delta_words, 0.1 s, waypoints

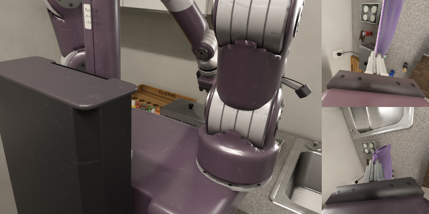R 341 308 731, 33 83 44, -48 55 -68, 4. L 200 312 828, 32 83 45, -49 55 -68, 4. Base. Camera 579, 2 40 92, 100 -5 0

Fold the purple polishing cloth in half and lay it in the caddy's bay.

R right 1 up 6 away 2 tipaway 1 tipright 1 close 4 L left 1 up 4 away 1 tipaway 1 close 4 B500500500
